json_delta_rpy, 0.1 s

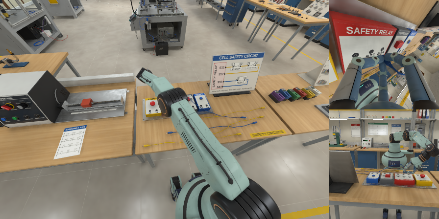R 594 73 101, -18 -69 -70, -17 -68 72, 5, tips 0 -9 142, 11 2 144, -12 3 144. Base. Camera 45 200 715, 58 -8 -81, -14 -99 0

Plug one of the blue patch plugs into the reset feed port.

{"arm": {"position": {"x": -1.0, "y": 0.2, "z": -1.0}, "grip": 0.00}}
